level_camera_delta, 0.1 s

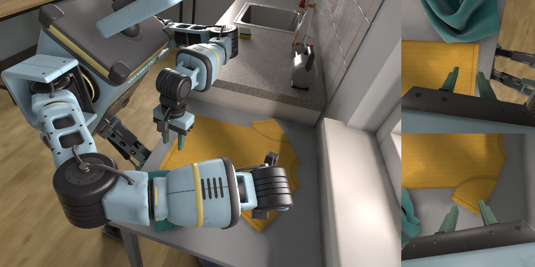R 182 550 352, 14 89 43, 99 -10 -12, 47. L -42 548 555, 0 100 0, -88 0 47, 43. Base. Camera 1437, 5 67 74, 100 -8 0

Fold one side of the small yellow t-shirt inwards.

R504513498503505502500 L494512488500492500500 B500500500
